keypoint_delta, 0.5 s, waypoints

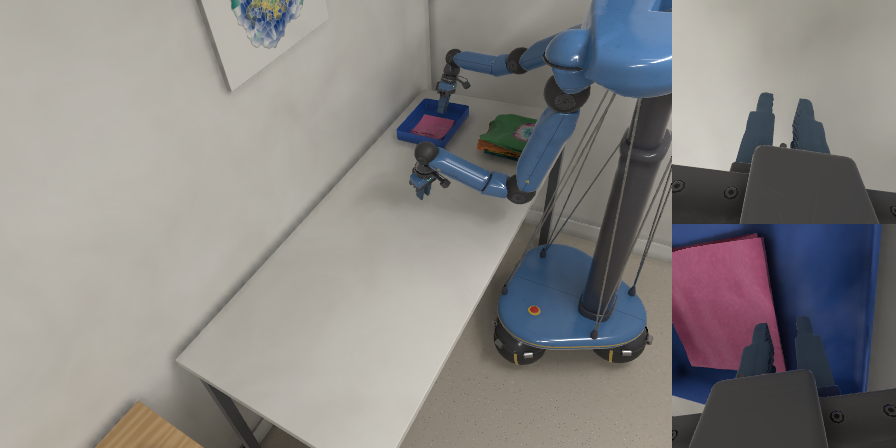R 272 1241 1989, -29 92 -26, 48 38 80, 22. L 120 1223 1422, -5 97 24, 83 -9 55, 20. Base. Camera 2086, -11 68 73, 99 16 0

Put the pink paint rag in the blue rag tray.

R488366480527526546532506549 L500494500 B500500500
